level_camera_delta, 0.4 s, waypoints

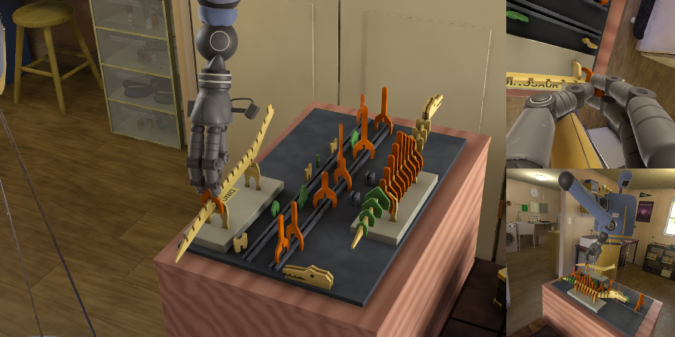R -121 801 1231, -10 91 -41, -28 -42 -86, 0, tips 0 -6 175, 15 9 178, -15 4 176. Base. Camera 927, -3 53 85, 100 5 0

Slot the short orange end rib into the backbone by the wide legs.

R500504500500500500501t500504498i500496498m500493497 B500500500
